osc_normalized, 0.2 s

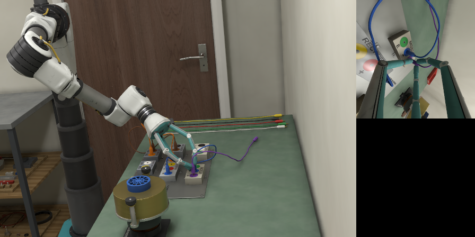R 495 -590 61, 57 -53 -63, 26 -61 75, 12, tips 0 -16 199, 9 4 198, -8 7 198. Base. Camera 516 -1955 664, -3 95 -31, 99 0 -11

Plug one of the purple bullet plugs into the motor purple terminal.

[0.002, 0.003, -0.010, 0.003, -0.014, 0.000, 1.00, 0.000, 0.000, 0.000, 0.000, 0.000, 0.000, 0.000, 0.000, 0.000, 0.000, 0.000, 0.000]
